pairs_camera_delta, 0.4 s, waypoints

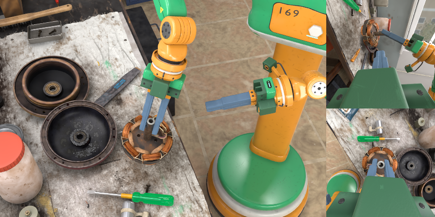R -29 39 870, -25 81 52, -95 -32 4, 17. L 107 -5 891, -97 21 11, -20 -47 -86, 0. Camera 856, -3 -63 -77

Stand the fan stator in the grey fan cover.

R: position x=-149 y=-32 z=+32 rotation rx=+1.7 ry=+0.5 rz=+0.6 grip=-17 | L: position x=+0 y=+0 z=+0 rotation rx=-0.1 ry=+0.0 rz=+0.1
